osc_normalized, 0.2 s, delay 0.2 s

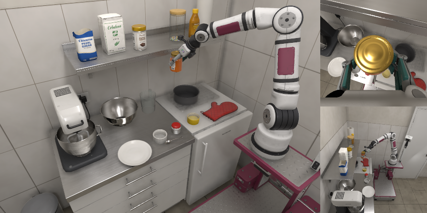R 318 -573 1333, 18 -62 -77, -96 -28 0, 69. Camera 981 349 1810, -42 -70 -57, -85 52 -1

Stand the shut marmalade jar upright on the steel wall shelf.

[-0.037, 0.001, 0.270, 0.010, 0.002, -0.051, 0.01]
